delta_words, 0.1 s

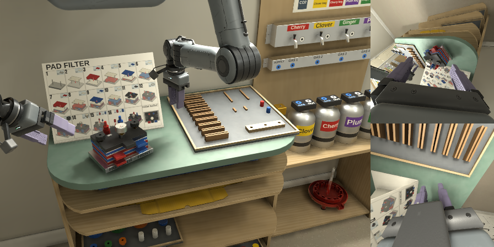R -41 605 1168, 0 100 -1, 64 0 -77, 30. L -347 491 779, 49 73 47, -87 43 25, 94. Base. Camera 735, -1 51 86, 100 1 0

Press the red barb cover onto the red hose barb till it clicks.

R right 46 down 8 away 26 tipaway 0 L right 0 B500500500
